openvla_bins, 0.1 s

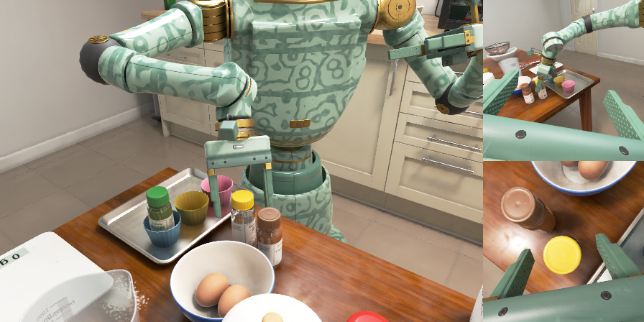R 3 81 657, 11 99 3, -99 11 -12, 80. L 342 -224 748, -97 20 -15, -18 -13 98, 110. Camera 470, -3 -87 -49

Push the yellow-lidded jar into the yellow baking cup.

128 129 128 128 128 128 94 128 128 128 128 128 128 255
